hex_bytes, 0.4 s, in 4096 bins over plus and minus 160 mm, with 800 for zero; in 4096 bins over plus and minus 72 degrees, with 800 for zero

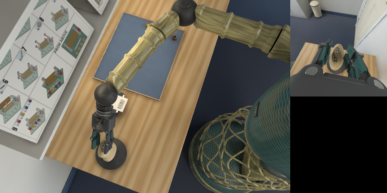R -177 1083 160, -13 69 -71, -92 18 35, 45. Base. Camera 1369, 0 95 32, 100 0 0

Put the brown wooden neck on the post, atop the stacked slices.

6867C351A7F88028059A1800800800
